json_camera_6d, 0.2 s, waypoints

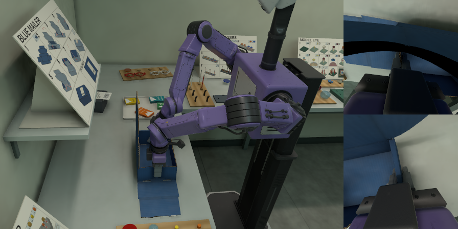R -97 112 1299, -49 73 48, -11 -60 80, 15. L -57 232 1117, -7 84 55, -10 -55 83, 7. Base. Camera 1661, 8 -84 -54
{"right": {"position": [-0.097, 0.112, 1.299], "rotation": [-0.863, -0.339, -0.376, -0.112, -0.596, 0.795], "gripper": 0.015}, "left": {"position": [-0.057, 0.232, 1.117], "rotation": [-0.992, -0.004, -0.125, -0.102, -0.550, 0.829], "gripper": 0.007}, "base": [0.000, 0.000, 0.000]}

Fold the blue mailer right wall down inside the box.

{"right": {"position": [-0.099, 0.121, 1.306], "rotation": [-0.865, -0.338, -0.372, -0.105, -0.603, 0.791], "gripper": 0.013}, "left": {"position": [-0.058, 0.237, 1.121], "rotation": [-0.992, -0.005, -0.124, -0.101, -0.547, 0.831], "gripper": 0.000}, "base": [0.000, 0.000, 0.000]}
